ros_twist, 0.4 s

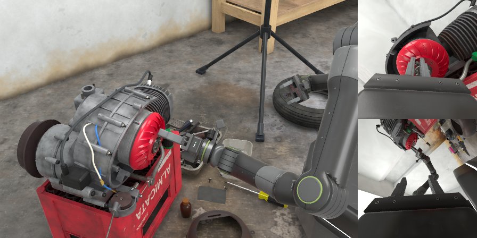R 457 -37 315, -21 95 23, -67 3 -74, 58. L 418 573 442, 85 49 20, 46 -51 -73, 12. Camera -333 1043 1117, 67 -47 -58, -60 -80 -4

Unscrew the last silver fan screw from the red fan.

right_twist: {linear: {x: 0.000, y: 0.000, z: 0.000}, angular: {x: 0.00, y: 0.00, z: 0.00}}
right_gripper: {position: 0.058}
left_twist: {linear: {x: -0.009, y: 0.012, z: 0.006}, angular: {x: -1.72, y: -0.98, z: -0.40}}
left_gripper: {position: 0.007}
